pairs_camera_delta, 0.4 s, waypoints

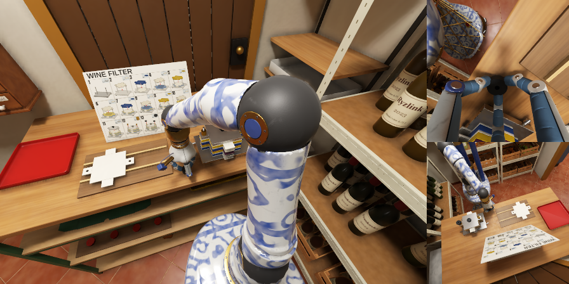R -104 103 667, 1 68 74, -39 -67 63, 27, tips 0 -22 145, 19 9 145, -18 11 146. Base. Camera 592, 0 -67 -74

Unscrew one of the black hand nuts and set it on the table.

position x=+0 y=+5 z=+5 rotation rx=+0.1 ry=-0.2 rz=+0.0 grip=+3 thumb thumb_x=+0 thumb_y=-1 thumb_z=+0 index index_x=+2 index_y=+1 index_z=+0 middle middle_x=-2 middle_y=+1 middle_z=+0
